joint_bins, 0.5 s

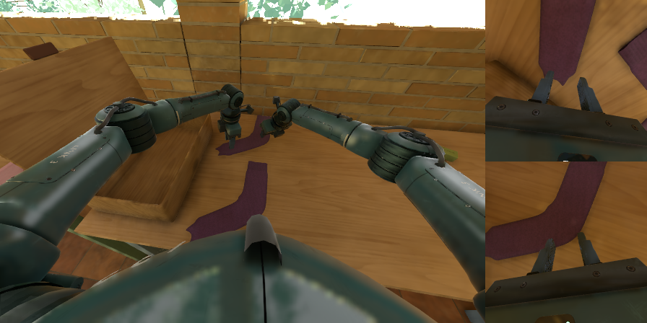R joints 75 13 -87 53 68 -50 18, 687 -53 69, 49 23 -84, 46 -89 2, 40. L joints 81 9 -92 49 77 -81 -23, 617 106 70, 10 10 -99, -89 -44 -14, 42. Torso joints 393. Base. Head 5 48. Camera 108 7 519, 67 6 -74, 9 -100 0

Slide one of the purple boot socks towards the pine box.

123 106 132 91 130 139 120 93 124 120 129 109 129 130 120 99 128 128 128 128 128 128
